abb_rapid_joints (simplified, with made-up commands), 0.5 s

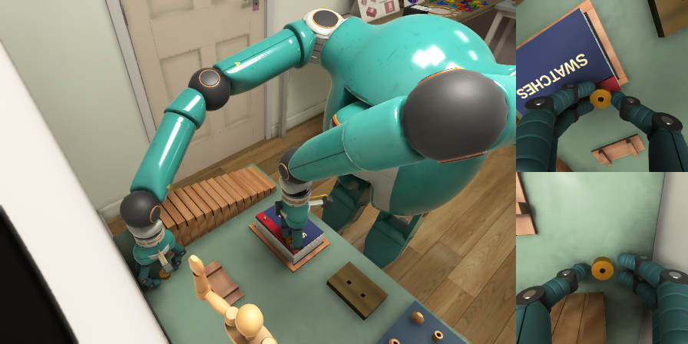R joints 94 29 -101 44 -74 66 -148, 614 -151 777, 1 -2 -100, 100 1 1, 34, tips 0 -26 146, 12 26 147, -12 25 147. L joints 124 27 -119 112 -80 43 158, 343 3 840, -1 0 -100, 52 86 0, 17, tips 0 18 145, 12 -16 147, -12 -16 146. Torso joints 464. Base. Camera 678 306 1472, -45 -58 -68, -78 62 -1
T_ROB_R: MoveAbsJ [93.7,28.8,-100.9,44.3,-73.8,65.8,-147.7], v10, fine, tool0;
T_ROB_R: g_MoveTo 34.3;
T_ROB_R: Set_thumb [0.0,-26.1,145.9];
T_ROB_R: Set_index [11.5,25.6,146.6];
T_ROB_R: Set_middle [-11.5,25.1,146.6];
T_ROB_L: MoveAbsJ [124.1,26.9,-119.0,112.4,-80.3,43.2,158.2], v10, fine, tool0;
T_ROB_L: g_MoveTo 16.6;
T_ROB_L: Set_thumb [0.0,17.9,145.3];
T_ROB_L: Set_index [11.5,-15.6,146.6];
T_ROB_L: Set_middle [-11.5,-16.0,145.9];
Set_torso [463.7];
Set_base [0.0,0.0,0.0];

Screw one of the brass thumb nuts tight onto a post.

T_ROB_R: MoveAbsJ [93.5,28.6,-101.0,44.2,-74.0,65.5,-147.6], v10, fine, tool0;
T_ROB_R: g_MoveTo 34.1;
T_ROB_R: Set_thumb [0.0,-26.1,145.0];
T_ROB_R: Set_index [11.5,25.1,146.9];
T_ROB_R: Set_middle [-11.5,24.9,146.7];
T_ROB_L: MoveAbsJ [123.1,26.6,-119.0,111.9,-81.3,43.4,152.6], v20, fine, tool0;
T_ROB_L: g_MoveTo 1.5;
T_ROB_L: Set_thumb [0.0,8.2,141.8];
T_ROB_L: Set_index [11.5,-7.8,143.7];
T_ROB_L: Set_middle [-11.5,-8.6,143.4];
Set_base [-0.2,0.0,0.0];
